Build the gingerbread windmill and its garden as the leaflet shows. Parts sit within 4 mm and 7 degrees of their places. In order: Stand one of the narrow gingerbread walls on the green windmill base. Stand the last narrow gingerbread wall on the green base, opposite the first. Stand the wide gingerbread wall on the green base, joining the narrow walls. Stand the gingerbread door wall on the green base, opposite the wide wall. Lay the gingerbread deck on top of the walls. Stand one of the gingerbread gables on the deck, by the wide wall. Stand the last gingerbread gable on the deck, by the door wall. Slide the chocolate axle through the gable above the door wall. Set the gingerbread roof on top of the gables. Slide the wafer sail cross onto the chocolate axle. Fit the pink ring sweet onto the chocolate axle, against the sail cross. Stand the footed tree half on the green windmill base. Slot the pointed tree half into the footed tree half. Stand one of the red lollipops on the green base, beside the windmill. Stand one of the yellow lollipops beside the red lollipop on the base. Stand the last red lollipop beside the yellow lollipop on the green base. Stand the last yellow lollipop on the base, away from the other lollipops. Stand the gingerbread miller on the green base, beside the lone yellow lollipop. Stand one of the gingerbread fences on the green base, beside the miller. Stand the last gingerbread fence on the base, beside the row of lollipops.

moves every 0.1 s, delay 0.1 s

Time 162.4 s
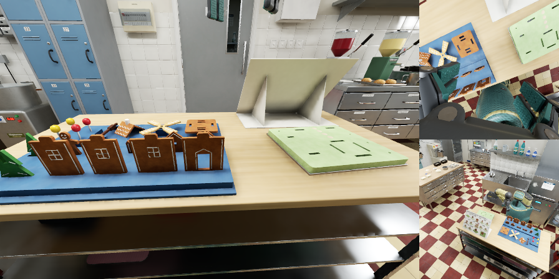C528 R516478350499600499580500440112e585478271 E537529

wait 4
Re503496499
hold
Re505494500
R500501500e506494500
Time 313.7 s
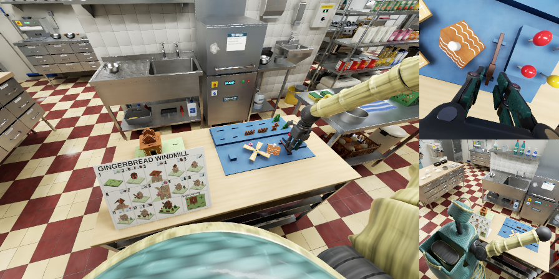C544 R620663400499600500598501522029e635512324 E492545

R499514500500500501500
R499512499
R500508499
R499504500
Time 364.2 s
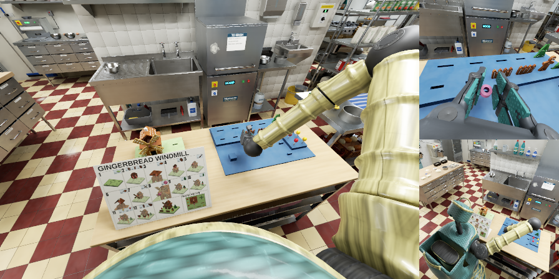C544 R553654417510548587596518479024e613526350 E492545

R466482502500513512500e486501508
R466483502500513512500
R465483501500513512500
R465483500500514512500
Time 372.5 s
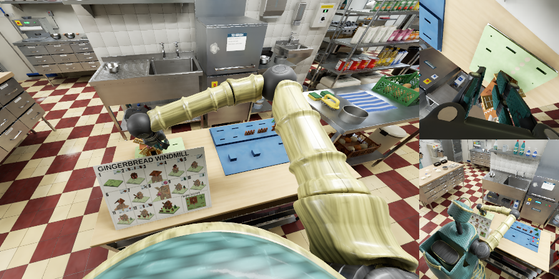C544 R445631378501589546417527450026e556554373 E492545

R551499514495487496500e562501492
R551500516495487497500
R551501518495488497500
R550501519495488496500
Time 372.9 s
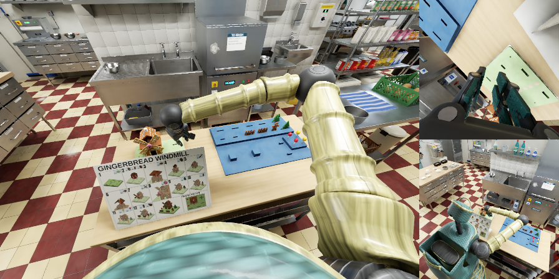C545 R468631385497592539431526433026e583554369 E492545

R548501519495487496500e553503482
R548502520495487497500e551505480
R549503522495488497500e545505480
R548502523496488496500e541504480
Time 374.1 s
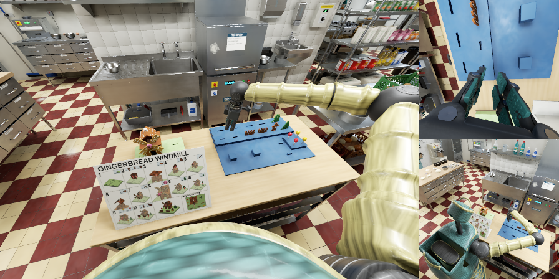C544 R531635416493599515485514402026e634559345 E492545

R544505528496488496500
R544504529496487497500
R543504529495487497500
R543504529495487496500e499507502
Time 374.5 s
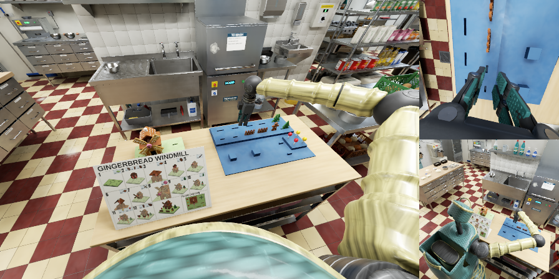C544 R551637429495600506505506400026e638560343 E492545

R543505529496488496500
R543506530497491497500
R542506530499494498500
R541505530
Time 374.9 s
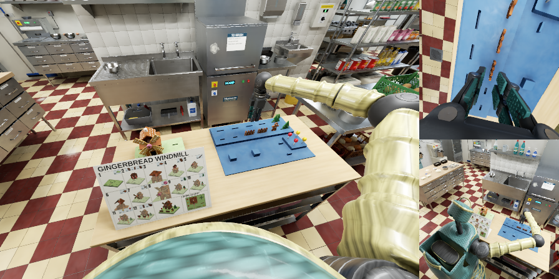C545 R570640442498600499521500402026e637563344 E492545

R542506529
R543506530500500499500
R543506530
R542507529
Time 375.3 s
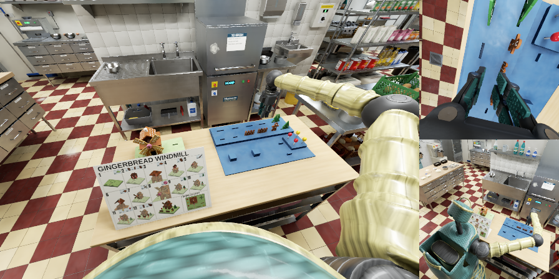C544 R590642455498600498523499403026e635566346 E492545

R543508527
R544508525
R542508522
R539508518
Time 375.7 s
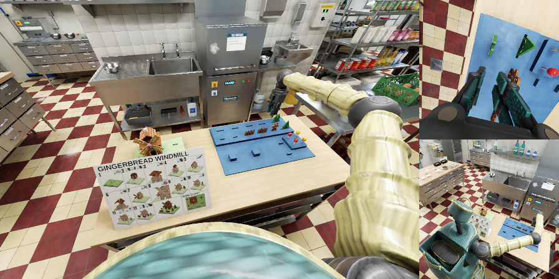C545 R609646467498600498523499403026e629569350 E492545

R531506512
R523505507
R513502504
R504501501
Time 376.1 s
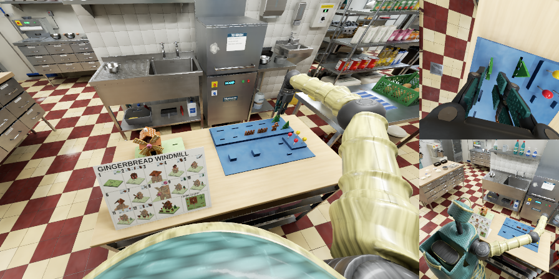C545 R622649472498600499523499403026e624573354 E492545

hold
hold
hold
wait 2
R499498499
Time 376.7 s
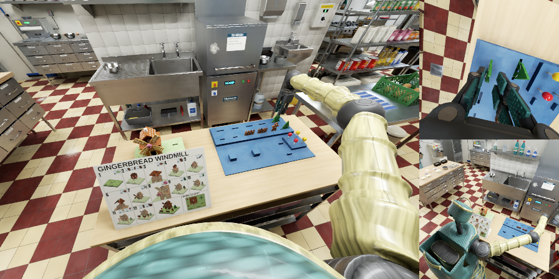C545 R623649472499600499523500403026e624574354 E492545

hold
hold
hold
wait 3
R499507500
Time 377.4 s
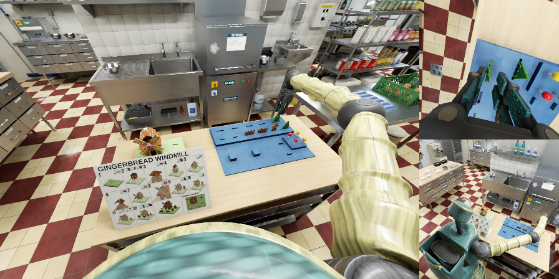C545 R623649472499600499523500403026e624574354 E492545

R498515501
R498518501
R499517500
R500514499
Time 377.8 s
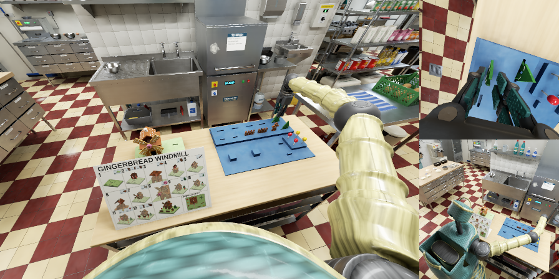C545 R623655472499600499523500403026e623576354 E492545

R500511499
R499505500
hold
hold
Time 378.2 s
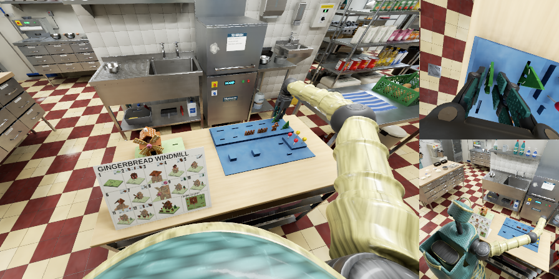C545 R623660472499600499523500403026e622579355 E492545

R499499499500500500474
hold
hold
hold
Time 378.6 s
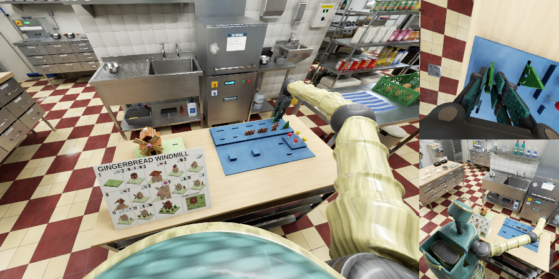C545 R623660472499600499523500403009e622579355 E492545

hold
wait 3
R500495500
R500488500
R499483500
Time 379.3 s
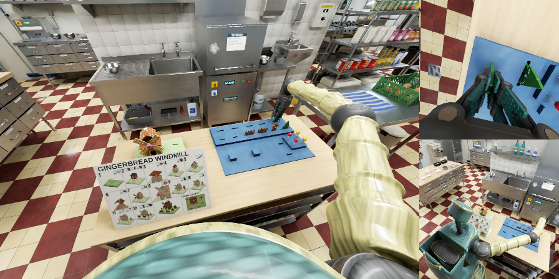C545 R623659472499600499523500403006e622579355 E492545

R499481499
R499486499
hold
R500498500
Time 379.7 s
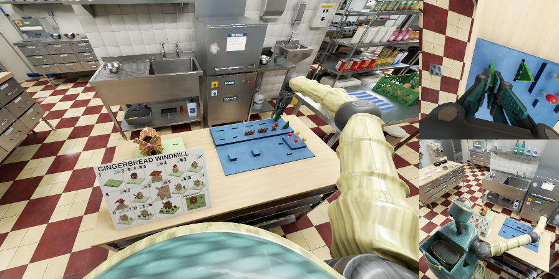C544 R623652472499600499523500403006e623575354 E492545

hold
hold
hold
R483496495e508499495
R467494490
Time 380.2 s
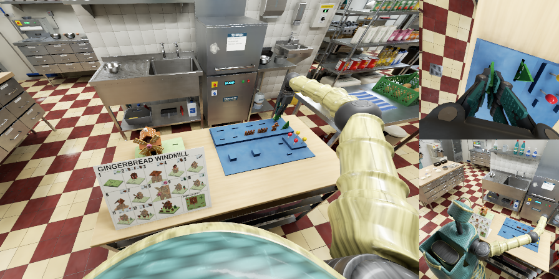C544 R623652472499600499523500403006e623575354 E492545

R456494486
R450495483500499500500
R448497483
R448498483499499501500
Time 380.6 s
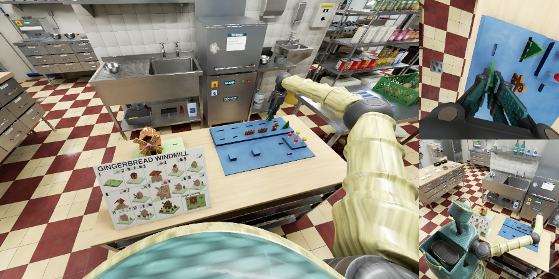C544 R605650467500600500523500403006e628572351 E492545

R447500483499499501500
R447500483
R447499483
R447499483499499501500
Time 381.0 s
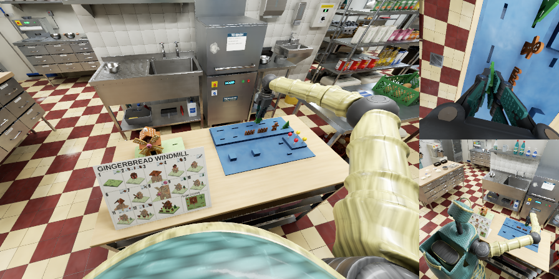C545 R582650459500600500524500403006e628569351 E492545

R448500483e489500508
R449501483500499500500e489500507
R448501483500499500500e487500508
R448500483
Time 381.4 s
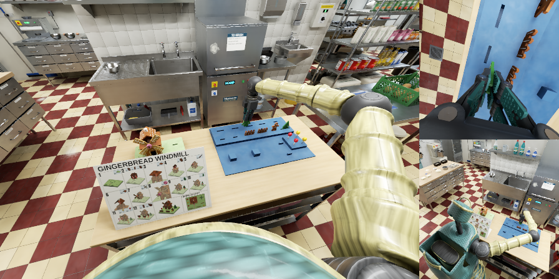C544 R560650452500600499526499403006e624568354 E492545

R448499483500499500500
R448500483
R448499483500499501500
R449500483499499501500
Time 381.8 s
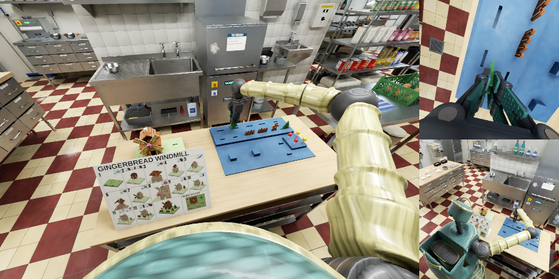C544 R537650445500600499527499404006e616567359 E492545

R448499482
R448499483500499500500
R448499483e472501512
R449499483500499500500
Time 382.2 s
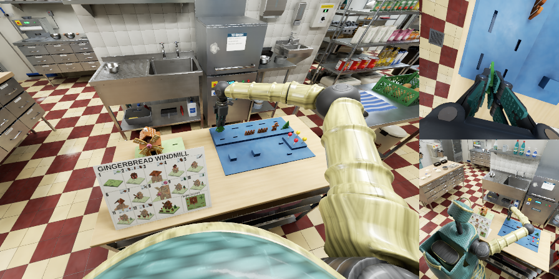C545 R514650437500600499528499404006e604565364 E492545

R449498482
R449498482500499501500
R448498482
R448499483500499500500
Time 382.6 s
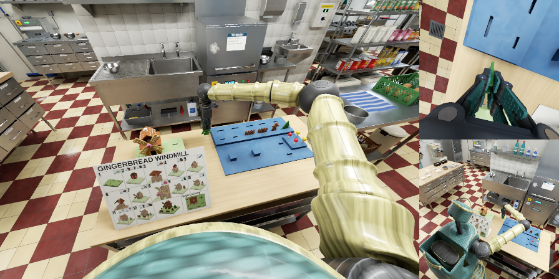C545 R492649429500600499529499404006e591565369 E492545

R448499483e462503509
R449500483
R450502483
R450503484
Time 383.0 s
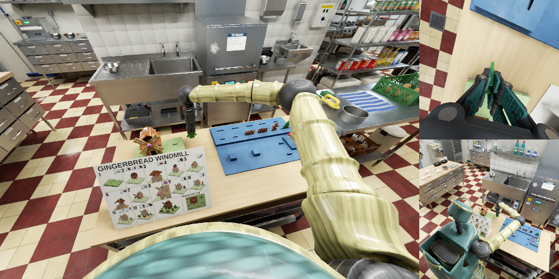C545 R469649422500600499530498405006e574565373 E492545

R455505486
R463506489
R474505492
R483504495500500501500
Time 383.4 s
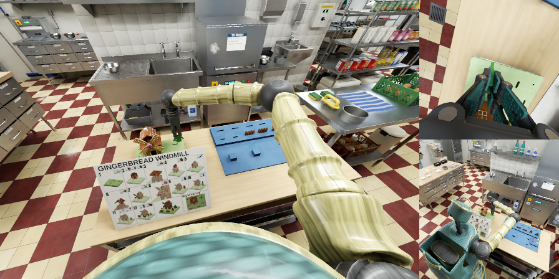C544 R450652416501600498530498405006e558567374 E492545

R491502498
R497500499
hold
hold
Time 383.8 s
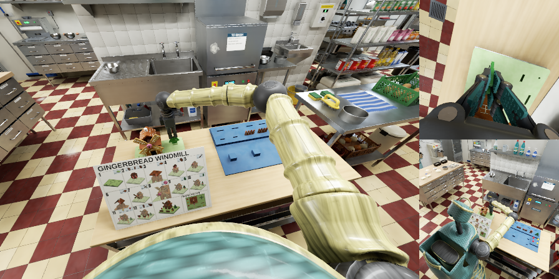C545 R445653415500600498530498405006e554568374 E492545

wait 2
R500500500
R501501500
hold
R500500500
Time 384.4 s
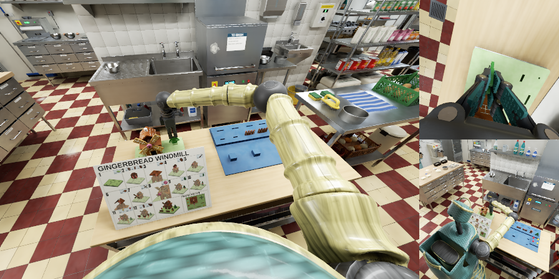C544 R445653415500600498530499405006e554568374 E492545

hold
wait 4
R499502500
R498505500500499499500
R499506499
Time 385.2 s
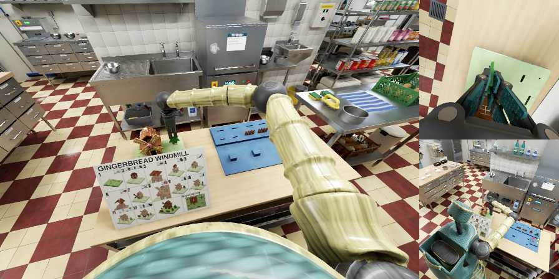C544 R445654415500600498530498405006e554568374 E492545

R500506499
R500507500
R500509500
R500511500
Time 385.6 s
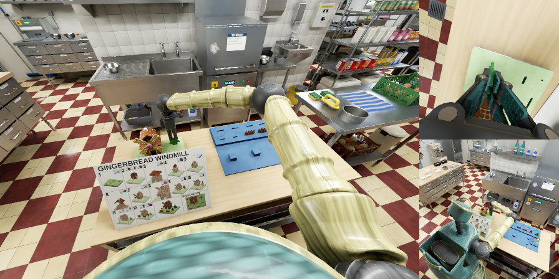C544 R444657415501600498531498405006e552569375 E492545

R500511500
R500507500
hold
hold
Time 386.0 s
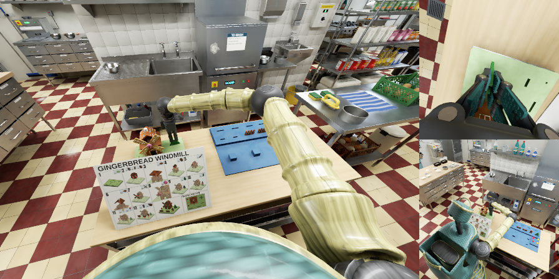C544 R444660415500600498531498405006e552572375 E492545

hold
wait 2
R500501500500500500516
hold
hold
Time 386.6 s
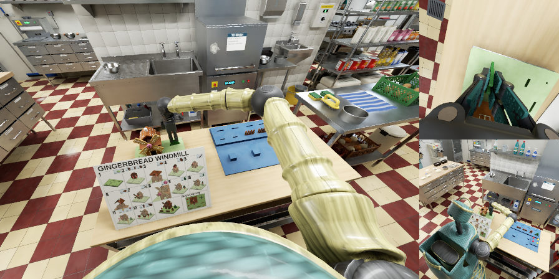C544 R445660415500600498531498405020e552572375 E492545

hold
R500492499
R500480500
R503473501501500500504
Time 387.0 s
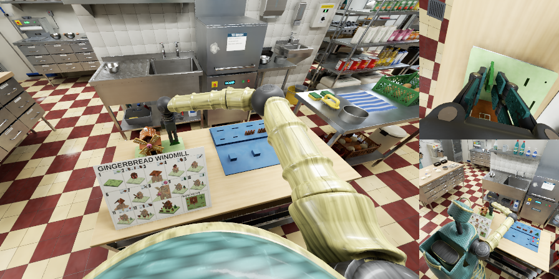C545 R445658415500600498531498405022e553571374 E492545

R509474502
R522480505
R537486510e534494498
R548492513e541498497
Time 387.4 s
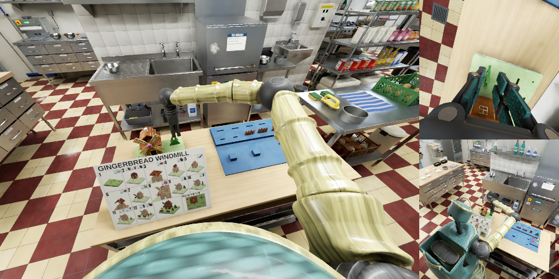C544 R452648417500600500531500405026e558565374 E492545

R552496513e543497495
R552497512499501500500e541498494
R551498512e541498492
R552499512500501500500e540498491
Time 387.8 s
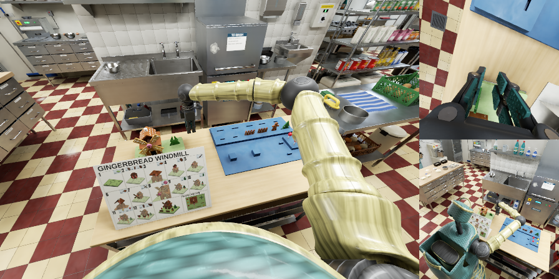C544 R474646422500600499530499405026e577563372 E492545

R553499512e539500490
R553500512500501499500e537501489
R552500512e536502488
R552500512500501500500e535501487
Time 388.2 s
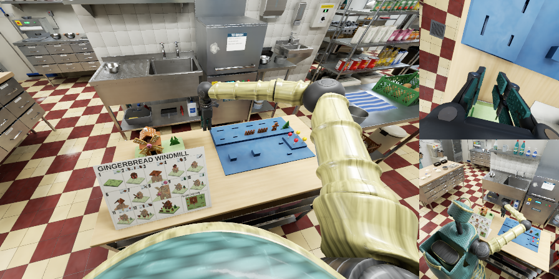C544 R498646428500600499529499404026e595563367 E492545

R552500511500501500500e534501486
R553499511500501499500
R552500511500501499500
R552500511500501500500
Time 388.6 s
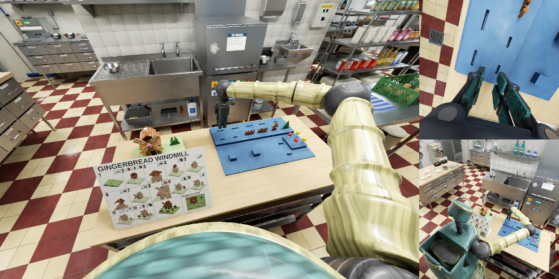C544 R521646433500600499528499404026e611564361 E492545

R552499511500501500500
R553499511500502499500
R552500510e525504484
R552499510500501500500
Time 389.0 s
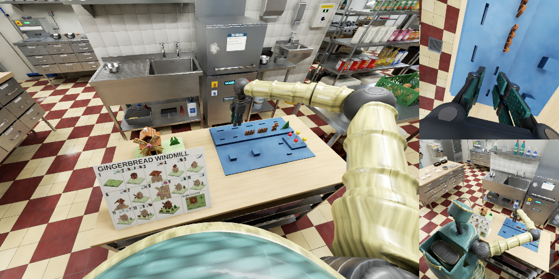C544 R544646438500600499526499403026e623564354 E492545

R552499510
R552499510500501500500
R552499509500501499500
R552498510500501499500
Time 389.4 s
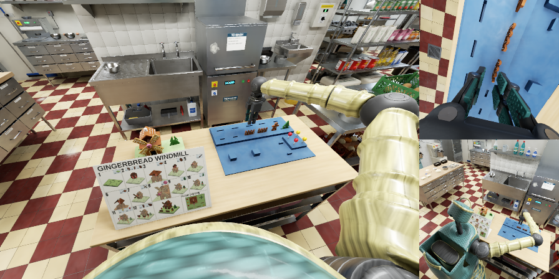C544 R568646442499600499524499403026e634565347 E492545

R552498509
R553499509500501500500e515504487
R552499509e513506489
R552499508500501499500e512506489
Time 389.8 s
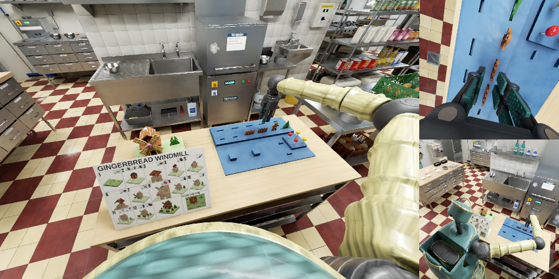C544 R591645447498600499523499403026e641566341 E492545

R552499508e510504490
R552500507e508502492
R550500507
R544501506
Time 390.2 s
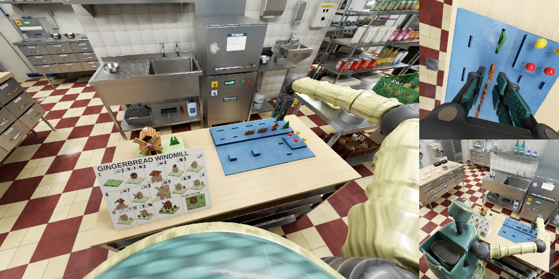C545 R615645450499600499523499403026e645568337 E492545

R535502504
R524503502
R514503501
R507502501
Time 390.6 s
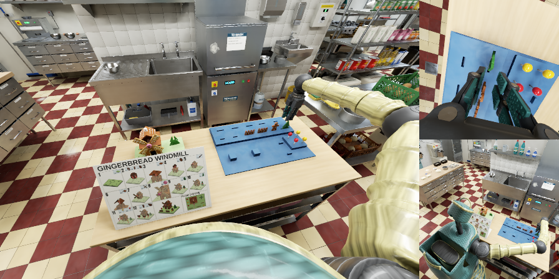C545 R629647452499600499523499403026e646569335 E492545

R502500500
hold
hold
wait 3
R498498499
